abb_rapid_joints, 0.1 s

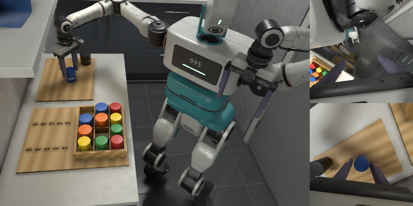R joints 82 108 -88 99 -89 83 -107, 263 -612 64, 0 0 -100, 99 12 0, 68. L joints 5 133 45 129 -27 92 -123, 217 214 333, 0 0 -100, 0 100 0, 128. Torso joints 321. Base. Camera 933 326 911, -62 -38 -68, -59 80 9
T_ROB_R: MoveAbsJ [81.7,108.3,-88.5,98.8,-88.6,83.4,-106.6], vmax, fine, tool0;
T_ROB_R: g_MoveTo 68.1;
T_ROB_L: MoveAbsJ [5.1,132.6,45.0,128.9,-27.2,91.5,-123.3], vmax, fine, tool0;
T_ROB_L: g_MoveTo 128.0;
Set_torso [320.6];
Set_base [0.0,0.0,0.0];

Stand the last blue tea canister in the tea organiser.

T_ROB_R: MoveAbsJ [81.7,108.2,-88.6,98.7,-88.6,83.1,-106.7], vmax, fine, tool0;
T_ROB_R: g_MoveTo 41.1;
